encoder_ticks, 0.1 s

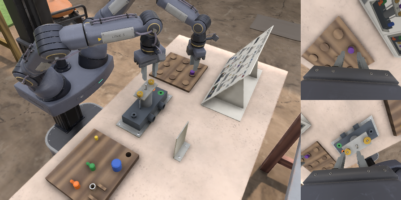R joints -15 49 37 62 -41 93 -104, 510 23 190, 0 -1 -100, -45 -89 1, 35. L joints 5 42 -5 66 -17 71 -138, 580 320 71, 0 0 -100, 71 -70 0, 37. Torso joints 436. Base. Camera 890 -570 806, -36 57 -73, 84 54 1
1872,2605,2473,2749,1577,3106,870,35,2101,2521,1991,2795,1850,2852,481,37,436,0,0,2048

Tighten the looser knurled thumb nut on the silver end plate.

1887,2619,2515,2748,1546,3117,614,35,2101,2521,1991,2794,1850,2852,481,37,436,0,0,2048
